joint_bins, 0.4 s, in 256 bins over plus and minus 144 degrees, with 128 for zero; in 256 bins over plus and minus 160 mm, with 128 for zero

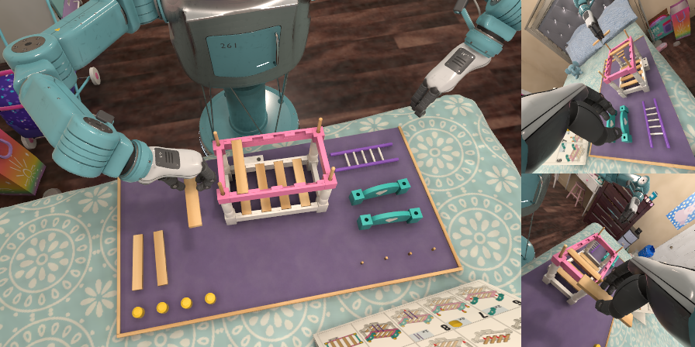R joints 124 36 -90 69 128 -82 -55, 612 -168 274, 1 -1 -100, 0 100 -1, 19, tips 15 29 124, 24 63 125, 6 64 125. L joints 124 77 -84 100 118 -79 -34, 513 346 263, 0 0 -100, -50 87 0, 26, tips 16 -27 124, 24 -67 125, 6 -67 126. Torso joints 123. Base. Camera 916 -65 876, -45 5 -89, 18 98 -3

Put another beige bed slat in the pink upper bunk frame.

130 125 127 143 125 140 144 13 128 128 128 128 128 128 128 128 128 128 128 128 128 128 128 128 68 128 128 128 128 128 128 128 128 128 128 128 128 128
